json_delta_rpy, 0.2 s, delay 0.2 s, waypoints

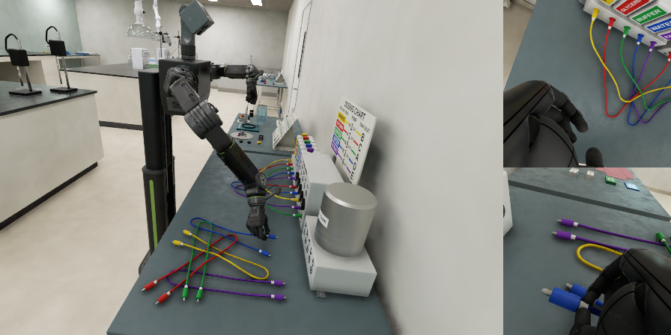R 472 -532 37, 44 -13 -89, -29 -96 0, 0, tips 15 31 91, 16 45 92, 6 38 53, -8 34 48, -18 34 43. L 330 240 367, -27 -91 -32, -43 -18 88, 10, tips 15 -23 91, 14 -56 92, 5 -36 62, -9 -34 55, -18 -33 50. Base. Camera 414 -1264 628, -2 91 -41, 99 6 9

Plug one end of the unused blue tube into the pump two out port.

{"right": {"position": {"x": 0.1, "y": 0.2, "z": 5.7}, "rotation": {"roll": 0.1, "pitch": -0.1, "yaw": -0.4}, "thumb": {"thumb_x": 0.2, "thumb_y": 6.6, "thumb_z": -3.2}, "index": {"index_x": 1.4, "index_y": -6.7, "index_z": -3.2}, "middle": {"middle_x": 0.0, "middle_y": -0.4, "middle_z": 0.2}, "ring": {"ring_x": 0.0, "ring_y": 0.1, "ring_z": -0.1}, "little": {"little_x": 0.3, "little_y": -0.5, "little_z": 0.4}}, "left": {"position": {"x": 1.0, "y": 1.0, "z": -0.5}, "rotation": {"roll": -0.1, "pitch": -0.2, "yaw": 0.3}, "thumb": {"thumb_x": 0.1, "thumb_y": 0.6, "thumb_z": -0.2}, "index": {"index_x": -0.6, "index_y": 0.0, "index_z": -0.3}, "middle": {"middle_x": 0.0, "middle_y": 0.1, "middle_z": -0.1}, "ring": {"ring_x": 0.0, "ring_y": 0.0, "ring_z": 0.1}, "little": {"little_x": 0.7, "little_y": -0.1, "little_z": -0.7}}, "base": {"forward": 0.0, "left": 0.8, "turn_left": 0.0}}
